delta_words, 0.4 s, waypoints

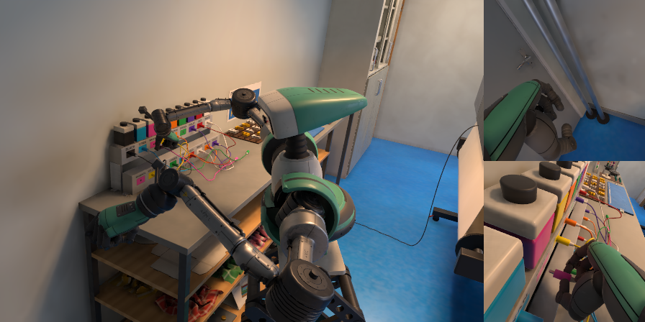R -288 621 1519, -31 93 18, 50 0 87, 0, tips 17 37 105, 18 59 107, 7 45 63, -10 43 55, -22 42 50. L -249 535 723, -24 96 13, 91 18 37, 13, tips 17 -27 106, 17 -67 108, 6 -43 74, -10 -40 66, -22 -39 60. Base. Camera 756, 4 39 92, 100 -9 0

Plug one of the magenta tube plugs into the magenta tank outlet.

R right 23 up 2 near 18 tipaway 1 tipleft 2t502511494i503487493m500501498r500501499l500500499 L right 1 up 1 tipaway 0t499500500i500500500m500500500r500500500l500500500 B500500500
